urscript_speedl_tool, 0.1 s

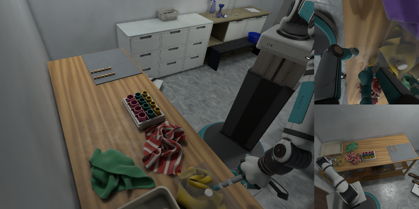R 343 676 315, -22 96 14, -94 -25 24, 102, tips 0 -41 147, -15 5 125, 68 93 131, 12 -17 92, -113 -37 129. Base. Camera 769, 3 68 73, 100 -5 0

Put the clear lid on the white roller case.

speedl(in_tool([0.042, 0.046, 0.052, 0.00, 0.00, 0.00]), a=5)
rq_move(90)
set_thumb([0.000, 0.000, 0.000])
set_index([0.000, 0.000, 0.000])
set_middle([0.000, 0.000, 0.000])
set_ring([0.000, 0.000, 0.000])
set_little([0.000, 0.000, 0.000])
set_base([0.000, 0.000, 0.00])
